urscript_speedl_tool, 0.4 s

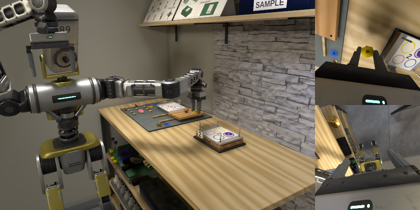R -344 120 817, 0 100 0, -89 0 -46, 110. L 202 455 1351, 0 100 0, 56 1 -83, 36. Base. Camera 571, -1 29 96, 100 4 0

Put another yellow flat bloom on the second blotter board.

speedl(in_tool([0.000, 0.000, 0.000, 0.00, 0.00, 0.00]), a=5) # right
rq_move(0) # right
speedl(in_tool([0.032, 0.282, 0.006, 0.00, -0.02, -0.25]), a=5) # left
rq_move(175) # left
set_base([0.000, 0.000, 0.000])
